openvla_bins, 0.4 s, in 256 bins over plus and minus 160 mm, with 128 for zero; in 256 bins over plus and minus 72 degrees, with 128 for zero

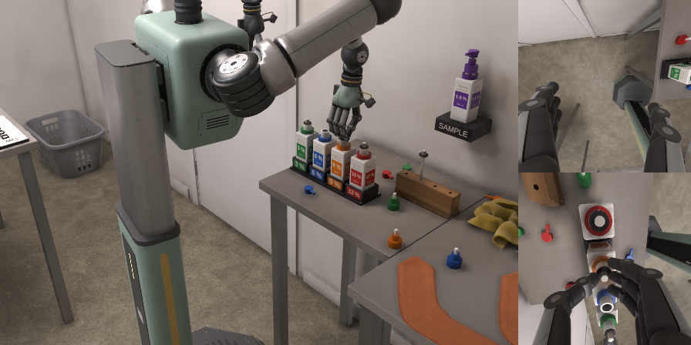R 252 -118 1618, -5 90 42, -77 23 -59, 14, tips 0 -17 145, 23 13 146, 0 15 148, -23 10 146. L -18 -400 1890, 3 88 48, 48 41 -78, 126, tips 0 76 145, 23 -74 147, 0 -74 147, -23 -74 147. Base. Camera 1720, -3 -87 -48

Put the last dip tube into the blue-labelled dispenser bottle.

128 128 128 128 128 128 50 128 128 128 128 130 128 128 130 128 128 132 128 128 128 128 128 128 128 255 128 128 128 128 128 128 128 128 128 128 128 128 128 128 128
